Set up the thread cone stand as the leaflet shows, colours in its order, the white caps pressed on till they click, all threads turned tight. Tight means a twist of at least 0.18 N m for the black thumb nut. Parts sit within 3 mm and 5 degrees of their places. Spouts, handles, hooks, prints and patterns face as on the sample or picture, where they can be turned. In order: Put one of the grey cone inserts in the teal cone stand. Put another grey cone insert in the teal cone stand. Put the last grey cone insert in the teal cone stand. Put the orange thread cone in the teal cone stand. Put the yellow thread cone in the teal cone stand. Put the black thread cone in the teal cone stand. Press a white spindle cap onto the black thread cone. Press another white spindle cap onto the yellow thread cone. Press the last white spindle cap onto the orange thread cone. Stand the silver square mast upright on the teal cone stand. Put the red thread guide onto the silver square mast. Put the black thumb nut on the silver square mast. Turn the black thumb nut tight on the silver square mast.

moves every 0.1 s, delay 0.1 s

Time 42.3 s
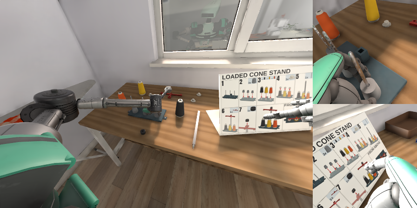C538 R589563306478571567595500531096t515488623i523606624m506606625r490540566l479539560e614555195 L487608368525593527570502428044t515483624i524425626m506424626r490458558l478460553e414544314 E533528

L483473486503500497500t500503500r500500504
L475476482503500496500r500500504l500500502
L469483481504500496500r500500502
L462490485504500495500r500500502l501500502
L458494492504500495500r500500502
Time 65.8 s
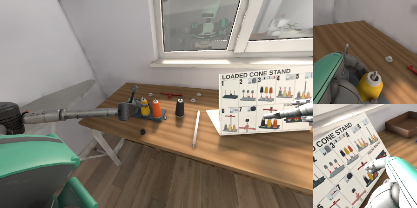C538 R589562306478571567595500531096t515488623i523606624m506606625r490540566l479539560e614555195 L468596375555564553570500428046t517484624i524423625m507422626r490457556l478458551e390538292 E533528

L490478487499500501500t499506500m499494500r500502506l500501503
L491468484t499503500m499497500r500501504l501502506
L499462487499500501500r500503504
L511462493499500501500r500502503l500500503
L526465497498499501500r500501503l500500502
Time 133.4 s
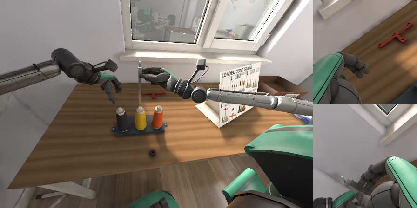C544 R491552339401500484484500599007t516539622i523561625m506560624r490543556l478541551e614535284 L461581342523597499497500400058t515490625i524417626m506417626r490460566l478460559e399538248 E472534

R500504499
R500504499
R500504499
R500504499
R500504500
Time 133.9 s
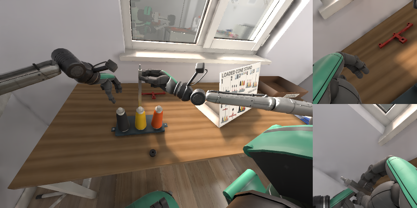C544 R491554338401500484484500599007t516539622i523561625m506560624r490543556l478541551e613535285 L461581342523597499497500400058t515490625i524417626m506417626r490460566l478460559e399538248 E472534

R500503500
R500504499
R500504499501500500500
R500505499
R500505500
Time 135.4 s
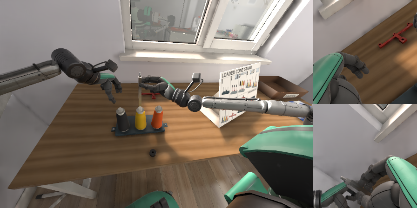C544 R491561338401500484484498599007t517539622i523561625m506560624r490543556l478541551e612537287 L461581342523597499497500400058t515490625i524417626m506417626r490460566l478460559e399538248 E472534

hold
hold
hold
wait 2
Rt499510497i499495499m500495498 L493500497
R501500500t500503499i500498500m500498500 L484500494
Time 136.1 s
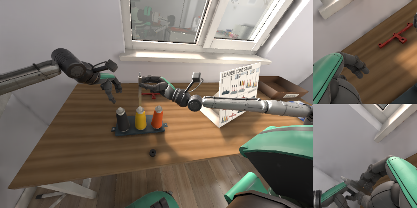C544 R491561338401500484484499599007t516539622i524561625m506560624r490543556l478541551e612537287 L461581342523597499497500400058t515490625i524417626m506417626r490460566l478460559e399538247 E472534

Rt500499500i500501500m500501500 L471501490
Ri500501500m500501500 L461501487
Rt500499500i500502500m500502500 L453502483
Rt500498500i500503500m500503500 L449502482e478500467
Rt499493500i500506500m500506500r500499501l500499501 L447502481e480499466
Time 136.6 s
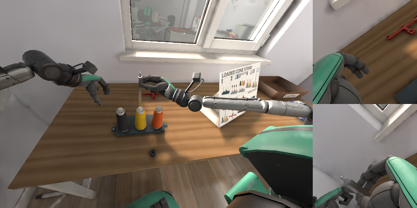C544 R491561338401500484484499599012t517536623i524563626m506562625r490543556l478541551e612537286 L442581335523597500497500400058t515490625i524417626m506417626r490460566l478460559e389540234 E472534

R501499500500500499500t499489501i500506500m500507500r500499502l501498503 L446501481e483500467
R505499501500502498500t499490501i500505500r500498506l500498505 L447502481e486501469
R510500501500504496500r500499504 L450502482
R519503504499507494500t500497501r500499507 L456501484
R528507507498509492500l501500502 L464501487
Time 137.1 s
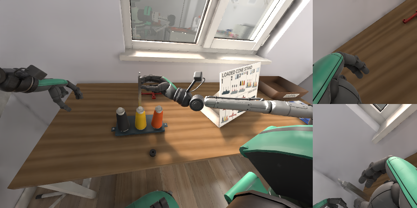C544 R494561339401504488488499599030t515525624i524570626m506570625r490541561l478539556e615535283 L416582326523597500497501400058t515490625i524417626m506417626r490460566l478460559e382540219 E472534

R535517512494510492500t500499500r500499503 L475500491
R537527518491509493500r500500502l501500502 L484500494
R534536522488508495500l500500502 L492501497
R529539525486506496500
R522538527485504494500
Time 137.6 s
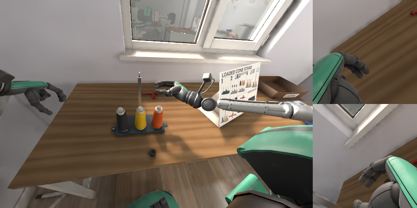C544 R509572346401515501503512599032t515524624i524570626m506570625r490540566l479539558e618532276 L406583323523597500497500400058t515490625i524417626m506417626r490460566l478460559e381540215 E472534

R517534528485502490500l500500501
R511526527487499486500
R507519525489497484500
R504513523491495484500
R501510522492494483500
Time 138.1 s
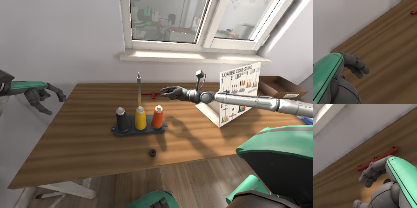C544 R517589360407535496509535593032t515524624i524570626m506570625r490541566l478539560e614535284 L406583323523597500497500400058t515490625i524417626m506417626r490460566l478460559e381540215 E472534

R498506521493493483500
R496505520494494482500
R495504519495496482500e481504525
R493504518496499481500
R492503517497502481500
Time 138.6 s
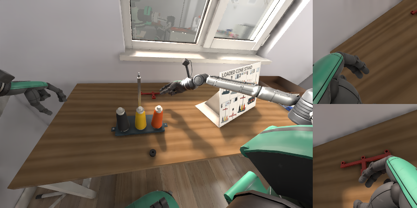C544 R517594369420558482510543590032t515524624i524570626m506570625r490541566l478539560e607538293 L406583323523597500497500400058t515490625i524417626m506417626r490460566l478460559e381540215 E472534

R492505514498506481500
R492504512500509483500
R493504510501512484500
R493503508501513486500
R493502507502514487500
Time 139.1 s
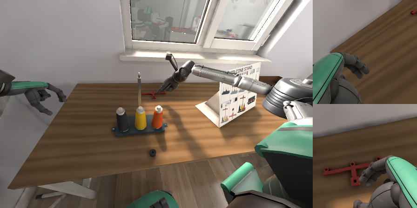C544 R514597378442581489537538585032t515524624i524570626m506570625r490541566l478539560e595539305 L406583323523597500497500400058t515490625i524417626m506417626r490460566l478460559e381540215 E472534

R493502506502515488500
R493502504501516488500
R493502503501516489500
R493502503501516489500
R494503504500516489500
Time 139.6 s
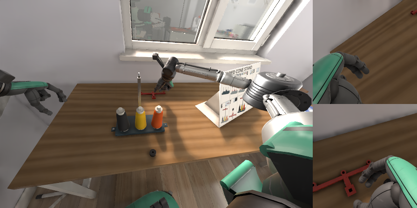C544 R511598381458591503562526574032t515524624i524570626m506570625r490541566l478539560e585539311 L406583323523597500497500400058t515490625i524417626m506417626r490460566l478460559e381540215 E472534

R494503503499516489500
R494503503498517489500
R493504504498517490500e462498511
R494505504497516490500
R494505504496516490500
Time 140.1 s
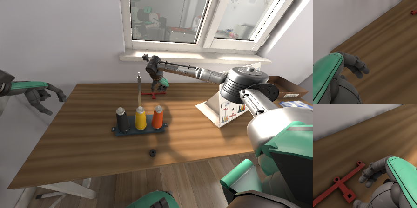C544 R509601383480597512586512549032t515524624i524570626m506570625r490541566l478539560e564539319 L406583323523597500497500400058t515490625i524417626m506417626r490460566l478460559e381540215 E472534

R495508503495516491500
R495509504494516492500
R496511503493515493500
R496512503494513494500
R498511502495509496500
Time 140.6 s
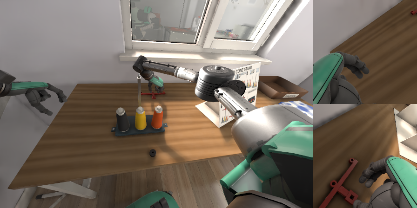C544 R507606385497600504597502523032t515524624i524570626m506570625r490541566l478539560e542543319 L406583323523597500497500400058t515490625i524417626m506417626r490460566l478460559e381540215 E472534

R500508501497506498500
R501504500
hold
R500500500500500500500
hold
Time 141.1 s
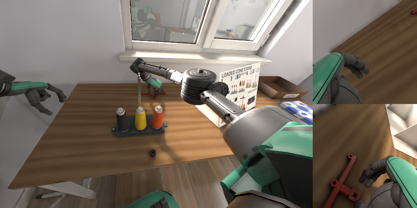C544 R507609385500600500599500515032t515524624i524570626m506570625r490541566l478539560e536545318 L406583323523597500497500400058t515490625i524417626m506417626r490460566l478460559e381540215 E472534

hold
R500503500t500497500i500503500m500504500
R500507500t500496500i500504500
R499510499
R499510499
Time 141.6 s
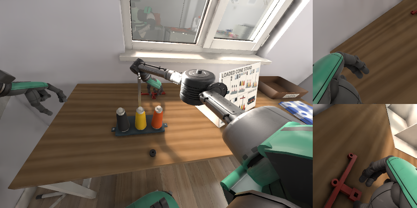C544 R506611385500600500599500515038t515521624i524573626m506573625r490541566l478539560e535546318 L406583323523597500497500400058t515490625i524417626m506417626r490460566l478460559e381540215 E472534

R500510499
R500510500
R500509500
R500509500
hold
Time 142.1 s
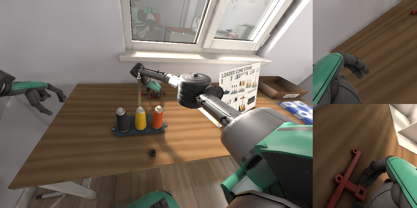C544 R506616385500600500599500515039t515520624i524574626m506574625r490541566l478539560e533548317 L406583323523597500497500400058t515490625i524417626m506417626r490460566l478460559e381540215 E472534

hold
hold
R500501500t500503500i500497500m500498500
R500499500t500508500i500492500m500493500
Rt500512500i500488500m500489500
Rt500502500i500497500m500498500
